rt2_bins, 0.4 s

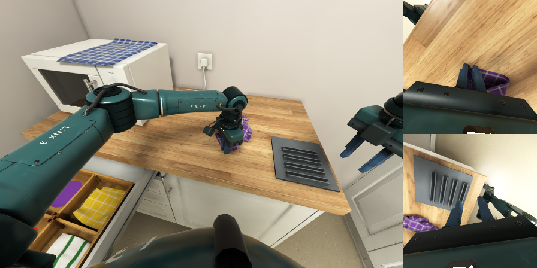R 389 -328 293, 0 0 -100, -90 -43 0, 35. L 500 -24 163, 1 0 -100, 88 48 1, 11. Base. Head 8 42. Camera 112 12 583, 74 10 -67, 14 -99 0

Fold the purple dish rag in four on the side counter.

0 128 128 128 128 128 128 174 128 128 128 127 129 128 242 128 128 128 128 128
